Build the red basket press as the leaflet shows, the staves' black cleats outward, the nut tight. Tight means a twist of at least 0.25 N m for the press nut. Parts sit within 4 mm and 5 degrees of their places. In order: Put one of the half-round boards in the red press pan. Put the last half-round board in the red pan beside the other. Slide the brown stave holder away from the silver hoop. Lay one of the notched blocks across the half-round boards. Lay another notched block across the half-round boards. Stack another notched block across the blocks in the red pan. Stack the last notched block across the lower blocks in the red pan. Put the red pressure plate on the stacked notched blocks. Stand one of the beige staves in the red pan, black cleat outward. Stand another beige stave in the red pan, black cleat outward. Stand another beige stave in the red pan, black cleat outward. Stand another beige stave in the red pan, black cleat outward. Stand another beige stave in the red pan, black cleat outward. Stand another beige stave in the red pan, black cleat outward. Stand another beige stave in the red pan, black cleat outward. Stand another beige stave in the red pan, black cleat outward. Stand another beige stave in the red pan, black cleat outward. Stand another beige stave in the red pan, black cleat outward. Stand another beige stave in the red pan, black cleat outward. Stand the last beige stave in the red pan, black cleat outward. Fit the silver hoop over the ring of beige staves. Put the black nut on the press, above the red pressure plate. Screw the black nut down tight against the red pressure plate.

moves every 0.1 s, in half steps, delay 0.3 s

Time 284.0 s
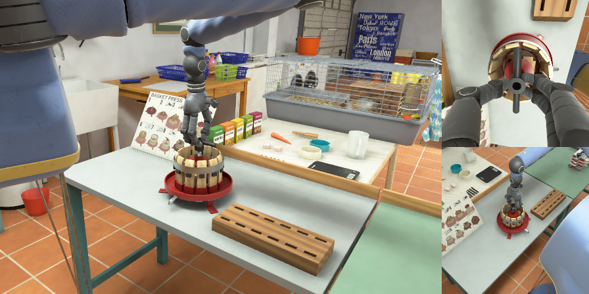C520 R483599540506600507443510418022t500478676i515522678m485522677e543476456

hold
hold
R496500500
R496502500
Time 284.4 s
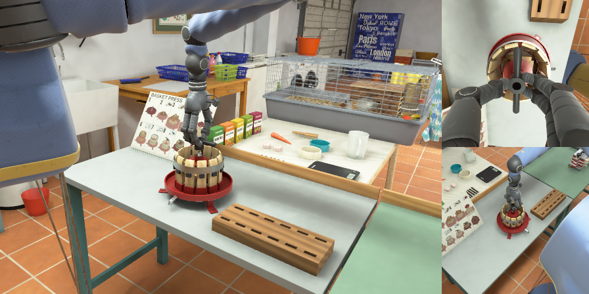C520 R484599540505600505443506418022t500478676i515522678m485522677e541472458

R496504500
R496504502
R496508502
R496510500
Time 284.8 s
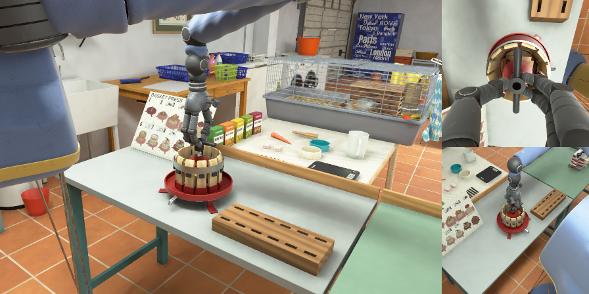C520 R483600540504600505443506418022t500478676i515522678m485522677e541473458

R496510500
R496506500
R494504499498500500500
hold
